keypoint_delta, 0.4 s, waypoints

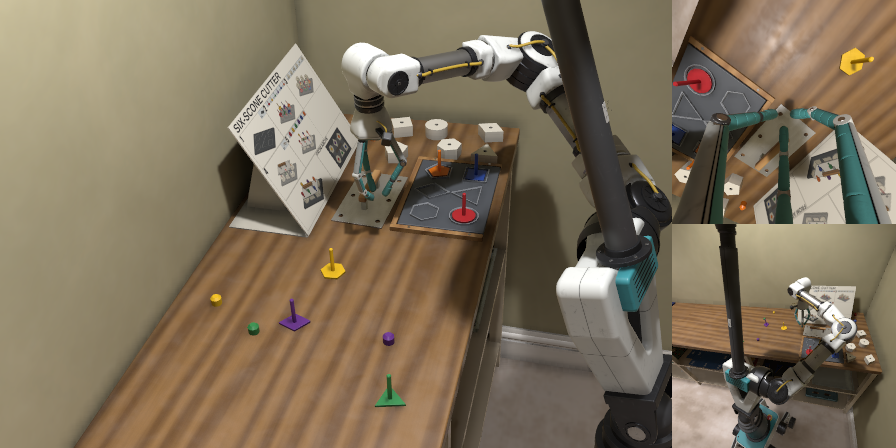R 14 967 1428, 2 100 0, -99 2 16, 23, tips 0 -18 200, 15 9 200, -16 9 199. Base. Camera 1074, -4 59 81, 100 7 0

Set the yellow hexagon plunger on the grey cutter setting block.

R403511369491501500500499499t500500500i500500500m500500500 B500500500
